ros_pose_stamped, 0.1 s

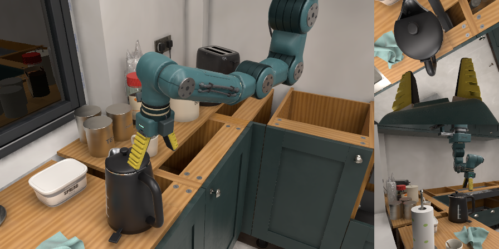R 208 410 250, 11 -2 -99, -27 -96 -1, 92. Base. Camera -170 934 695, 42 -77 -48, -88 -47 0
pose: {position: {x: 0.2085, y: 0.4101, z: 0.2505}, orientation: {x: 0.989, y: -0.138, z: 0.057, w: 0.002}}
gripper: {position: 0.0919}
base: {forward: 0.0000, left: 0.0000, turn_left: 0.000}

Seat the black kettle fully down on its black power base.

pose: {position: {x: 0.2033, y: 0.4352, z: 0.2446}, orientation: {x: 0.986, y: -0.159, z: 0.053, w: 0.001}}
base: {forward: -0.0001, left: 0.0000, turn_left: 0.000}
